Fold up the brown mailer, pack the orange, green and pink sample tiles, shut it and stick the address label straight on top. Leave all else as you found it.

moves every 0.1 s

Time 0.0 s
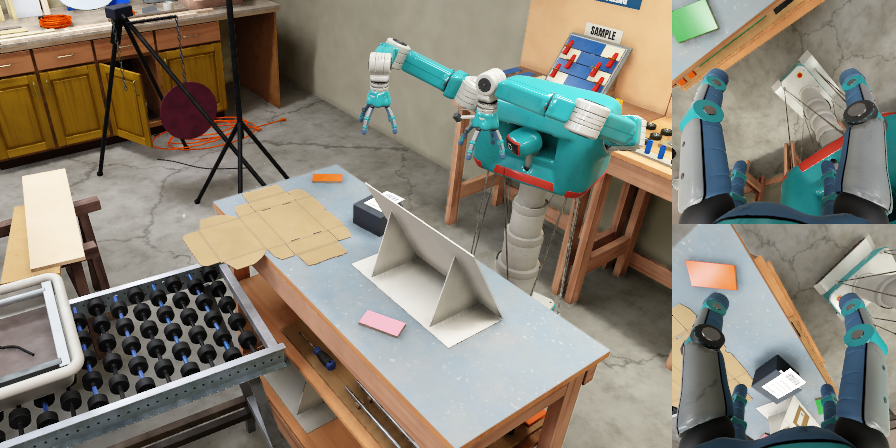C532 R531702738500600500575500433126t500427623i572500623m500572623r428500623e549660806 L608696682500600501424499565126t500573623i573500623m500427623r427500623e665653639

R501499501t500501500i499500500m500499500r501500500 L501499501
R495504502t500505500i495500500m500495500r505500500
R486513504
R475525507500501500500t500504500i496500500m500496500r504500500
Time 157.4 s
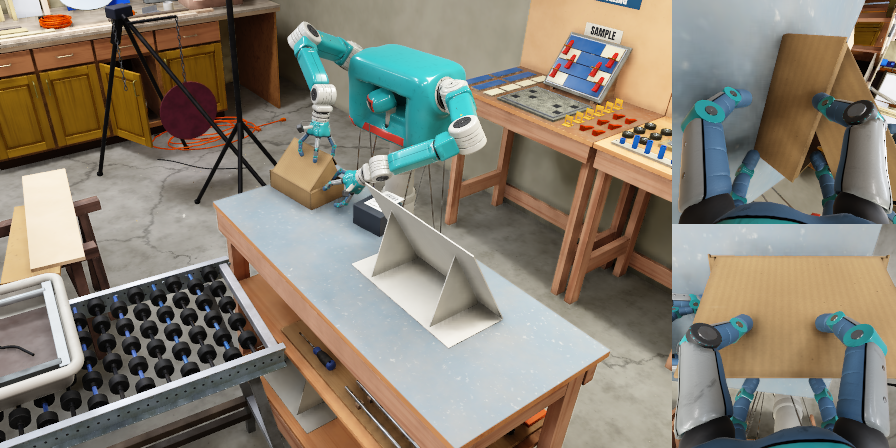C532 R477727730487598488504513599084t500452623i548500623m500550623r451500623e467646801 L495748706433562541426451453080t500544623i549500623m500452623r449500623e595682676

R498501500 L503502496507514494500r503500500
R496503498500500500500t500500501m500495500r504500500 L503501495507518493500t500495500r501500500
R494504496502500498500 L501496493505518495500t500506500
R494504495503500496500 L501497493503518497500t500510500
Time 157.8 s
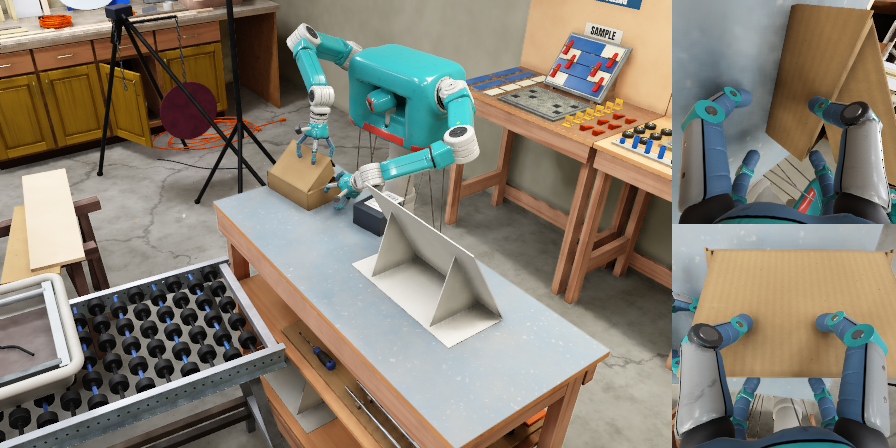C532 R475728729488599489504511599083t500452624i548500623m500548623r453500623e466647800 L497749704451562561413461470077t500542623i549500623m500452623r451500623e591690677

R495505495503500496500m500495500 L501498494502516499500
R498506498500500500500 L501498496501510500500t500505500
R503508502496500505500 L501498500500503500500t500503500
R506511505491500510500i497500501
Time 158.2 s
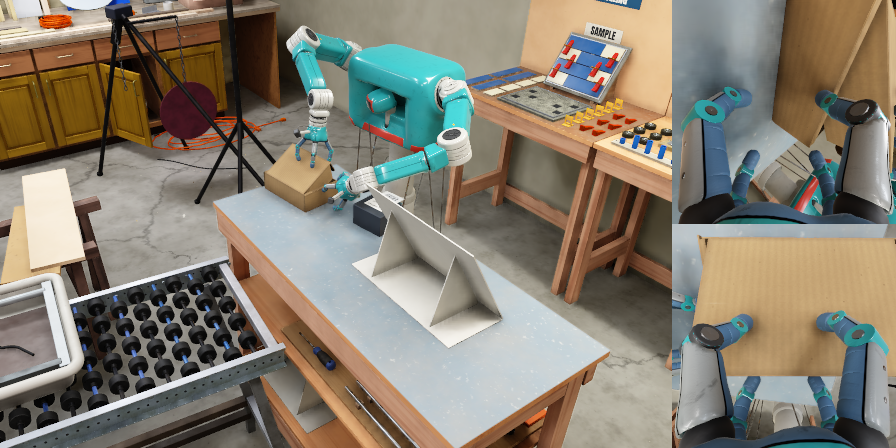C532 R475731729485598487504514599082t500452624i549500623m500547623r453500623e466649800 L497749703459561568410462480083t500548623i549500623m500452623r451500623e587693678

R507514506489500513500 Lt500502500
R506515505488500513500t500501499e523482495 Lt500502500
R505514504489500511500e526485493 L500499500
R504508503494499507500i498500500r501500500
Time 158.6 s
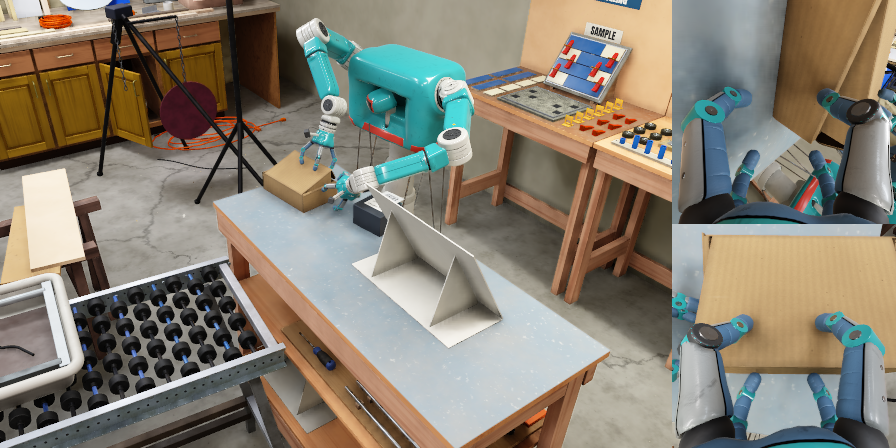C532 R477737731469591472499530595080t500453623i548500624m500547623r454500623e475642798 L497749703459561567410461480085t500550623i549500623m500452623r451500623e587693678

R502502502498500502500m500497500r499500500
Ri498500499m500498500r498500500
Rt500499500 Lt500499500
hold
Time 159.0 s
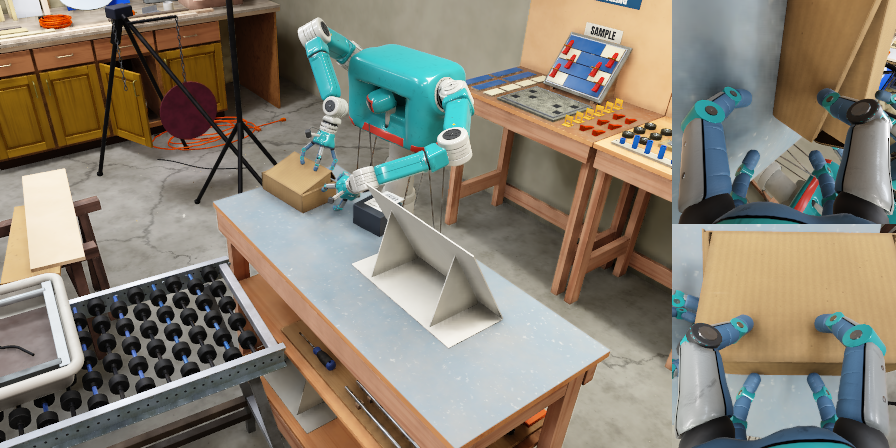C532 R477737731468590471500530595080t500453623i547500623m500546623r453500623e476641798 L497748703459561567410461480085t500550623i549500623m500452623r451500623e587693678

Rm500499500
hold
R500497499501500499500 L500497500
R500493499504500495500 L500491499
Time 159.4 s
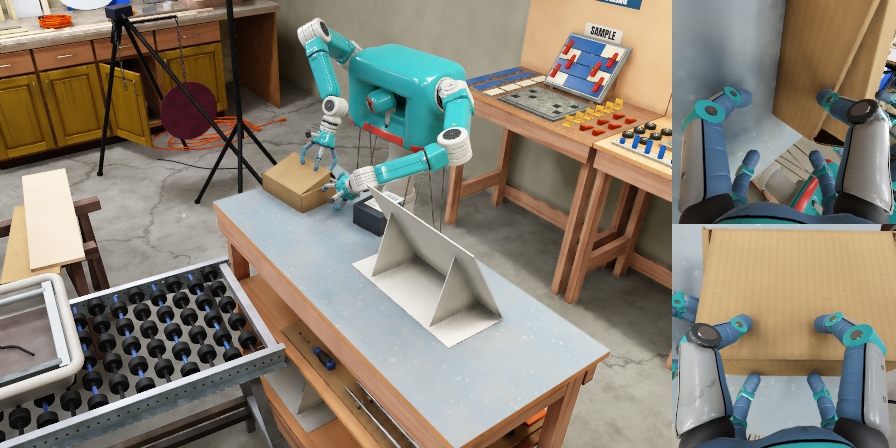C532 R477737731470591473500529596081t500452623i546500623m500546623r453500623e476641798 L497748703459561567410462480084t500549623i549500623m500452623r451500623e587693678

R499489498507500491500i501500500 L498486497500501500500
R500484498510500489500m500500501 L493488494499503501500
R501479497510500489500m500501500 L488493492499505501500
R501478496508500491500 L486497491499506502500
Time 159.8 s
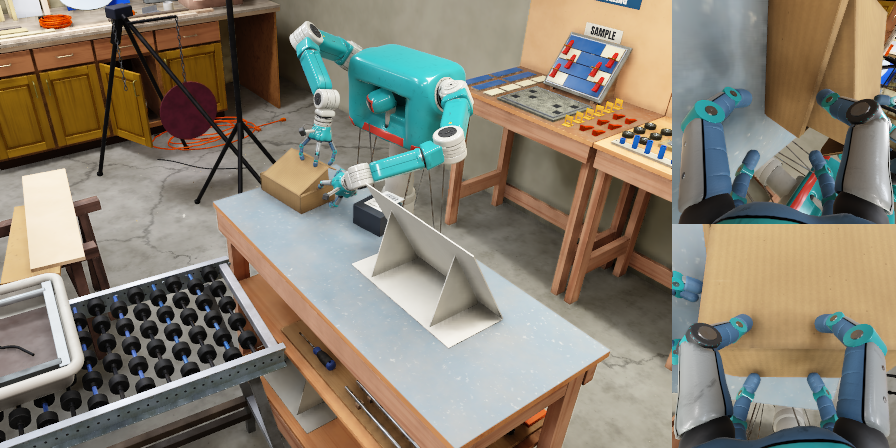C532 R477730730484598486504515599081t500452623i547500623m500547623r453500623e469645800 L493744700462561569409460485084t500549623i549500623m500452623r451500623e583691678

R499480495506500493500 L487499492499505502500
R498484494506500493500 L490499494498504501500
R498488494506500494500 L493498496499503501500
R499493497503500496500 L497499498
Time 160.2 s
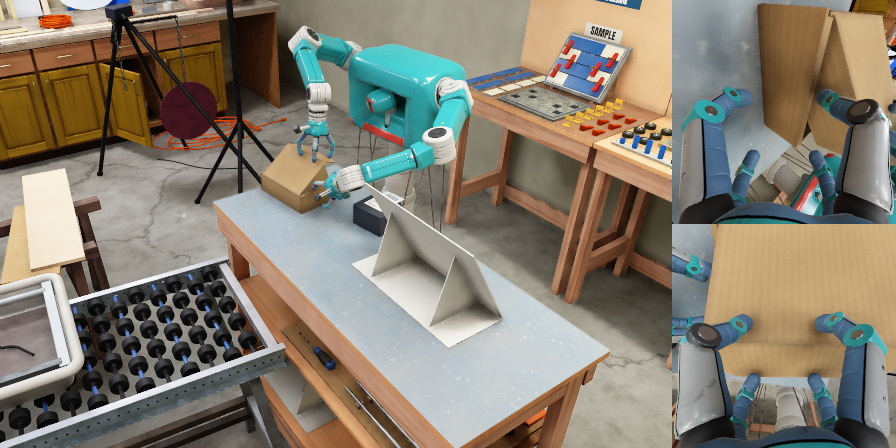C532 R476724727494600494505506600082t500452623i547500623m500547623r453500623e468649799 L489744697464562570410458491084t500549623i549500623m500452623r451500623e575693680

hold
hold
hold
hold
L499501502
